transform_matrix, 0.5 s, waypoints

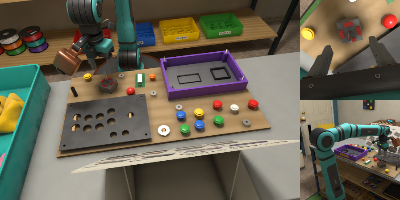R 450 -227 122, 0 0 -100, 74 67 0, 69. Camera 1074 -308 610, -61 25 -75, 45 89 -6
matrix: -0.674 0.738 0.001 0.450 0.738 0.674 0.001 -0.227 0.001 0.002 -1.000 0.122; gripper: 0.069

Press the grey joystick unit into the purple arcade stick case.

matrix: -0.675 0.738 0.001 0.450 0.738 0.675 0.000 -0.227 0.000 0.001 -1.000 0.091
